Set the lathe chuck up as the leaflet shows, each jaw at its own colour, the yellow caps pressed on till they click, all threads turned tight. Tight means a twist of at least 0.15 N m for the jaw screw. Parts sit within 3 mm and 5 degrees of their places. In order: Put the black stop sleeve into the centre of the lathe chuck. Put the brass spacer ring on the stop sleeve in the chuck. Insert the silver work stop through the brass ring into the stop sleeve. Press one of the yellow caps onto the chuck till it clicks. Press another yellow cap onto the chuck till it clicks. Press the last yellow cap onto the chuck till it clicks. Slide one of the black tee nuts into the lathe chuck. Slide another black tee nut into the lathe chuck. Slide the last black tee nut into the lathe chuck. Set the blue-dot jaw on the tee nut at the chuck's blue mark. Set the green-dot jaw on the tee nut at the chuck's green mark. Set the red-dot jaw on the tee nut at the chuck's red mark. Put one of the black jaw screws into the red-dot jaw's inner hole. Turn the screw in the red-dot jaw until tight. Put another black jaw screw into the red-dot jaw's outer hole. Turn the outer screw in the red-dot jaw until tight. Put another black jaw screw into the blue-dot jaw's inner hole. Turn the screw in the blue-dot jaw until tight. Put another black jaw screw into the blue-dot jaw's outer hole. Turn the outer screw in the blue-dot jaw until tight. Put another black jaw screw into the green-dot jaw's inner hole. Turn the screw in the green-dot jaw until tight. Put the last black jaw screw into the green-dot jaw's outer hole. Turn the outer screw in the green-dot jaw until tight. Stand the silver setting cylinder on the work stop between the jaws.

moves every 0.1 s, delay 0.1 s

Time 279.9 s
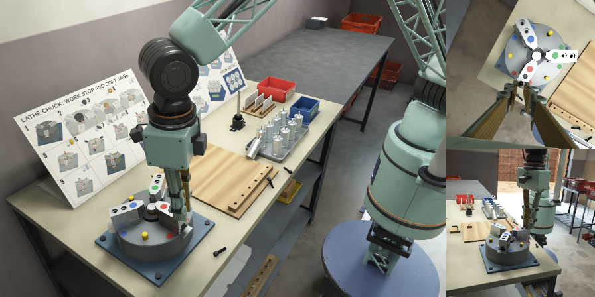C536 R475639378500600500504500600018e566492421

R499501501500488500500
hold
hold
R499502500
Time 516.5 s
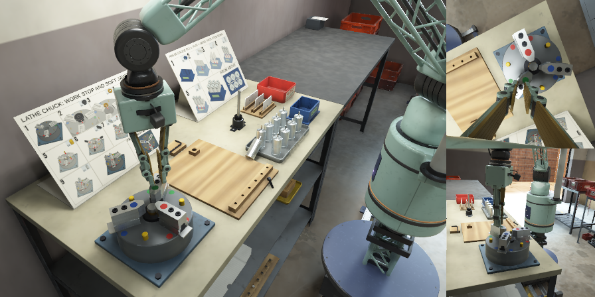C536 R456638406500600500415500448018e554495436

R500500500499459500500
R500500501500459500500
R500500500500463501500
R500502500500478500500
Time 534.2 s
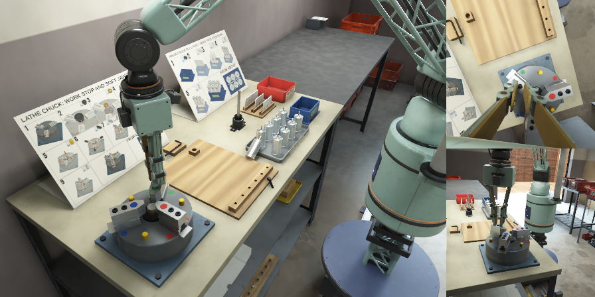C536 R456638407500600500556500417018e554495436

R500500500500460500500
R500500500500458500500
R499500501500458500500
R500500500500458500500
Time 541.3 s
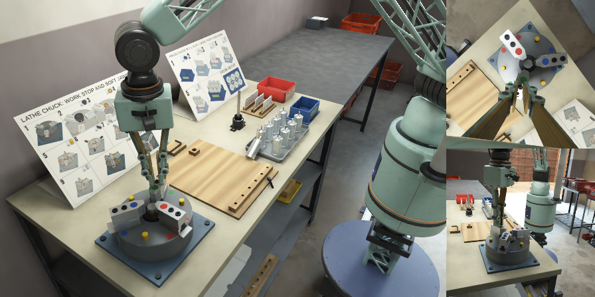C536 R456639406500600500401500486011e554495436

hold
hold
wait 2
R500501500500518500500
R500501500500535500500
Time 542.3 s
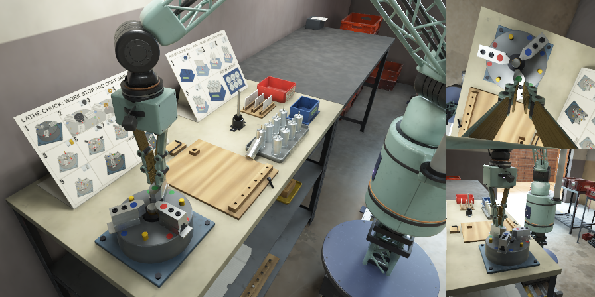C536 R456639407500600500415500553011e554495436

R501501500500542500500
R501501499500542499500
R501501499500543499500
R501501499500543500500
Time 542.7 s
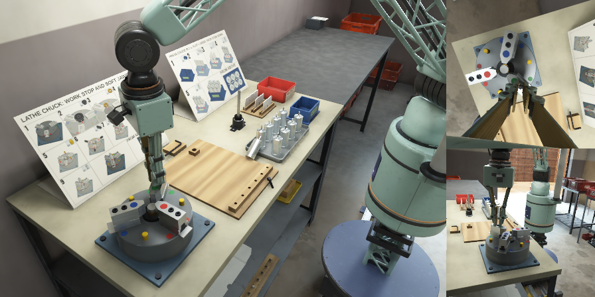C536 R456639407500600500460500592012e554496436

R501502499500536500500
R500502499500524500500
R500502499499516499500
R500502499500514500500
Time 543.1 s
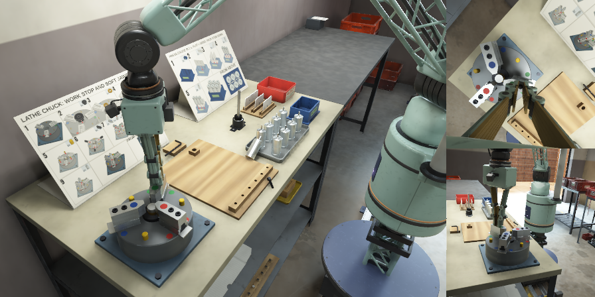C536 R456639407500600500499500600011e554496436

R500501499500514500500
R500501499500514500500
R500501499499514500500
R500501499499514500500
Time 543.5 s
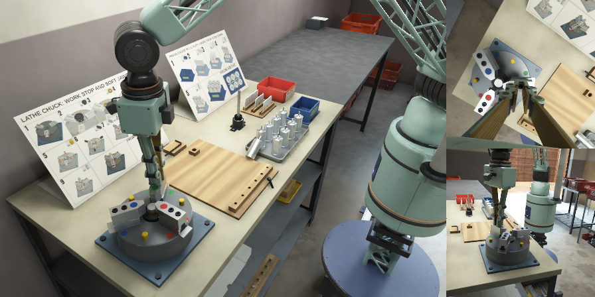C536 R456639407500600500518500598011e554496436

R500501499500522500500
R500501499500534500500
R500501499500541500500
R500501499500543500500
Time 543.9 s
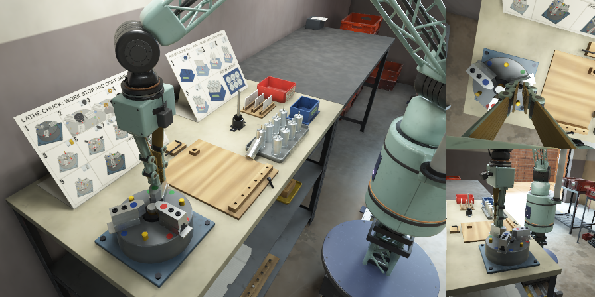C536 R456639407500600500559500581012e554495436

R499502499500542500500
R499502499500542500500
R499502500500542500500
R500501500500542500500
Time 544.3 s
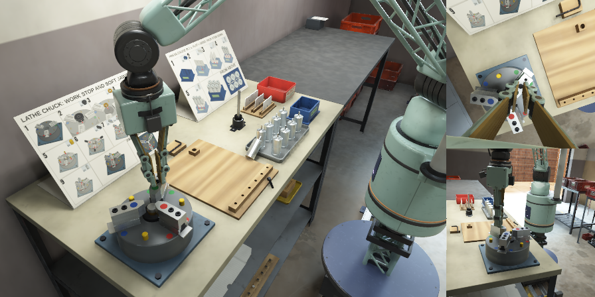C536 R456639406500600500595499531011e554496436

R500501500500542500500
R500501500500542500500
R500501500500542500500
R501502501500543500500
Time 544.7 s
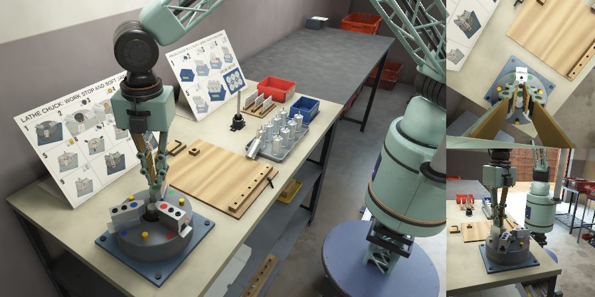C536 R456639406500600500596500472012e554496436

R501502501500542500500
R501501500500542500500
R501501500500542499500
R501501499500537500500
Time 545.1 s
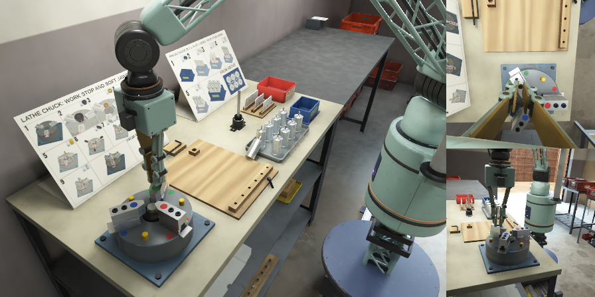C536 R456639407500600500563500422011e554496436

R501501499500522500500
R501501499500508500500
hold
hold
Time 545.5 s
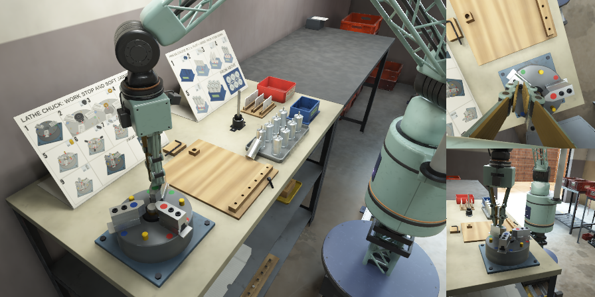C536 R456639407500600500546500411011e554495436

R500500500500500500500
hold
hold
hold
R500500500
hold
hold
hold
R500500500500500500510
R500500500500500500507
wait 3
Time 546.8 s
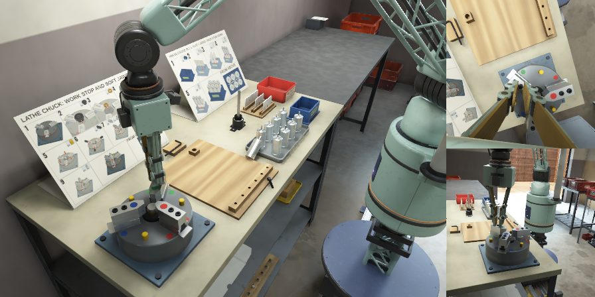C536 R456639407500600500546500411019e554495436

R500500499
R501499499500499500500
R501499499500487500500
R500499500500471500500
R500500500500460499500
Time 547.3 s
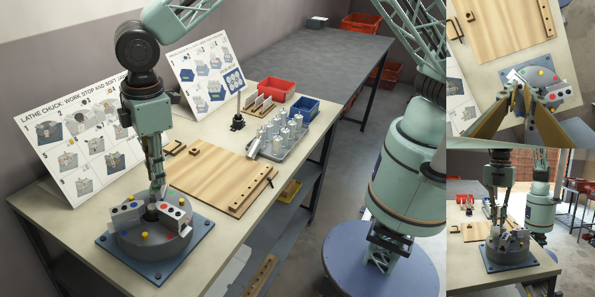C536 R456638406500600500557500418019e554495436

R500500500500458499500
R500500500500458500500
R500500500500458500500
R500500500500458500500
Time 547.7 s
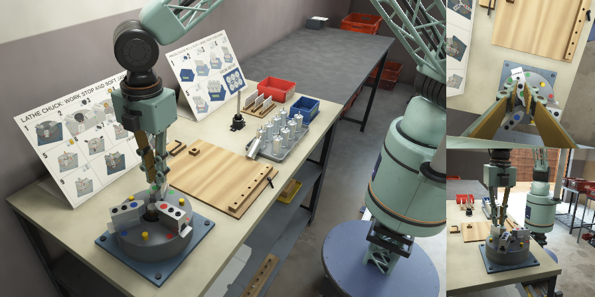C536 R456638406500600500594500466018e554495436

R500500500499459500500
R500500500499459500500
R500500500500458500500
R500500500500458500500
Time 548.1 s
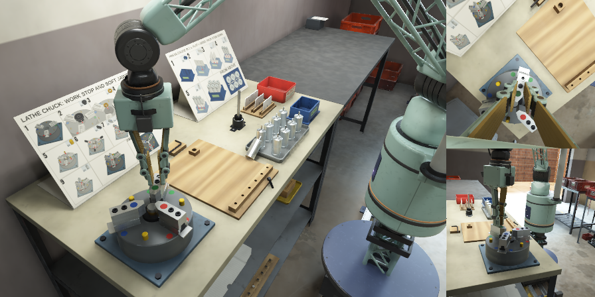C536 R456638406500600500597500526019e554495436

R500500500500459500500
R500500501500459500500
R500500500500459500500
R500500500500458500500
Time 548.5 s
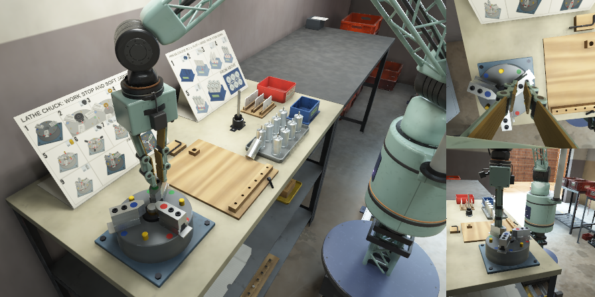C536 R456639406500600500564500576018e554495436

R500500500500458500500
R500500500500458500500
R500500500500459500500
R500500500500459500500
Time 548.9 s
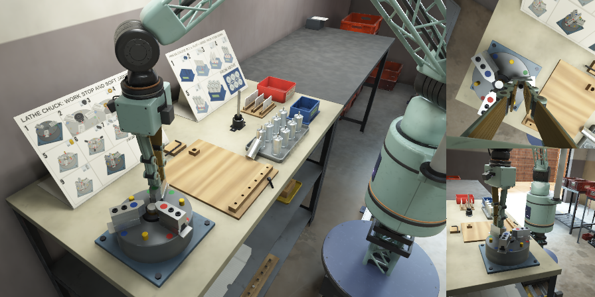C536 R456638406500600500508500600018e554495436

R500500500500459500500
R500500500500459500500
R500500500500458500500
R500500500500458500500
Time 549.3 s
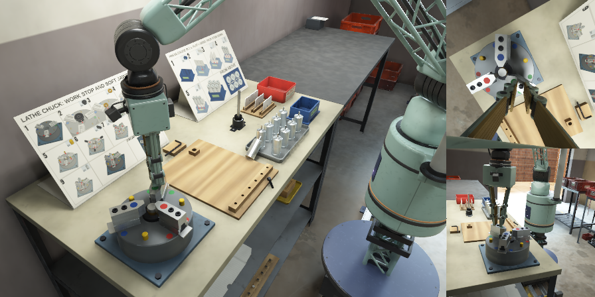C536 R456638407500600500450500587018e554495436

R500500500500459500500
R499500500500459500500
R499500500500459500500
R500500500500458500500
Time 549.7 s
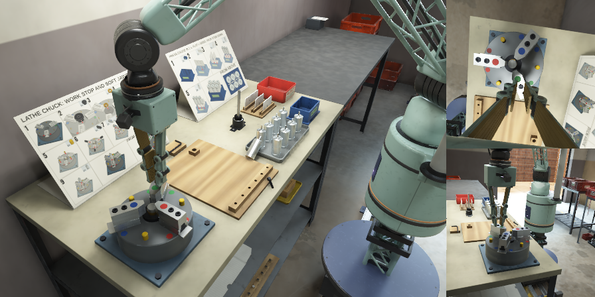C536 R456639406500600500410500543018e554495436

R501500500500458500500
R500501500500463500500
R500501500500479500500
R500502500
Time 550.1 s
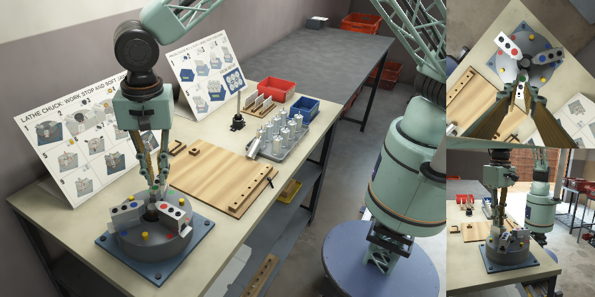C536 R456639406500600500400500492018e554495436

R500502500500500500500
hold
R500502500500500500482
hold
hold
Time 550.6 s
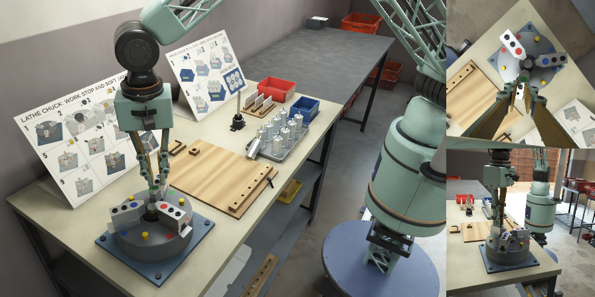C536 R456639407500600500401500486018e554495436

hold
hold
hold
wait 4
R500501500500518500500
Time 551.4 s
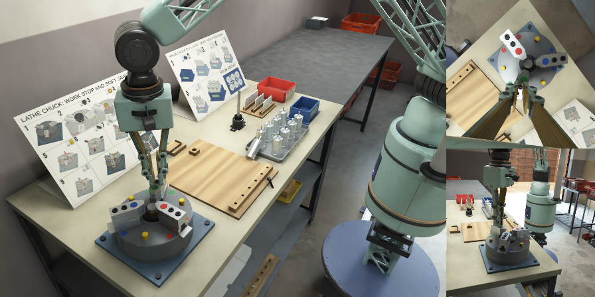C536 R456639406500600500401500486010e554495436

R500501500500535500500
R500501500500543500500
R500500500500498500500
hold
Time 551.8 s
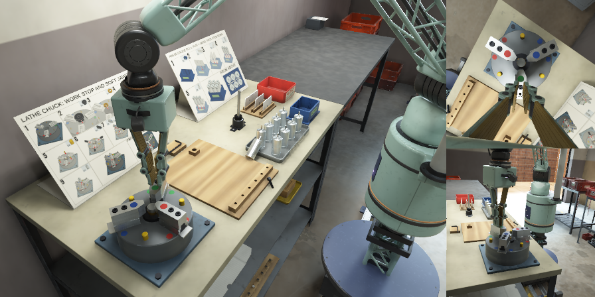C536 R456639406500600500404500528012e554495436

hold
hold
hold
R500500500500501500510
R500500500500501500506
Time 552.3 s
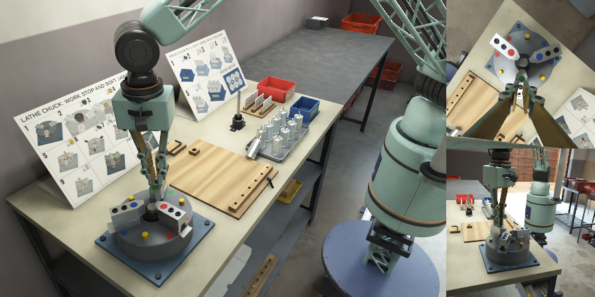C536 R456639406500600500400500507011e554495436

hold
hold
hold
hold
hold
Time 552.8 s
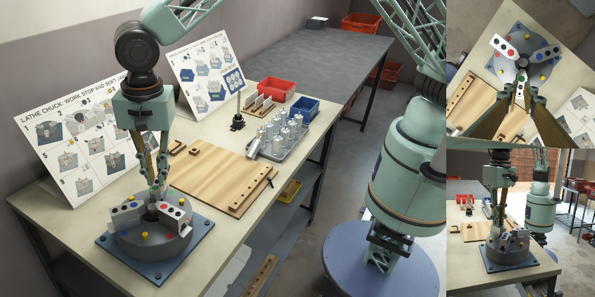C536 R456639406500600500400500508018e554495436

hold
R500501500
R500502500
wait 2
R505495502500499500500
R514489504500498500496
R531489509500496500500
R547496514500494500500
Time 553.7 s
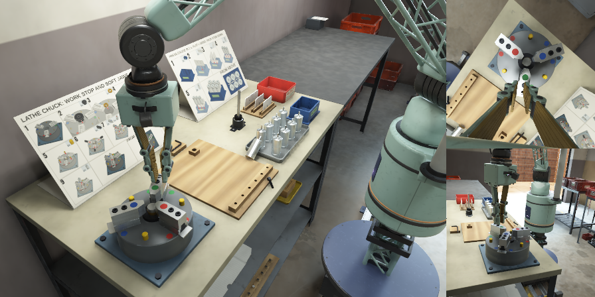C536 R460636408500600500400500506013e556493436

R558500518500493500500
R561499519500492499500
R562500519500491498500
R562504519501491498500
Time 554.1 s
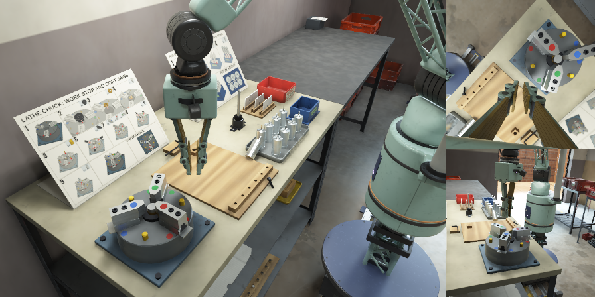C536 R486636416498600499400498493014e574475442

R561511519501492498500
R559519518501492497500
R556526517501492497500
R556529517501492497500
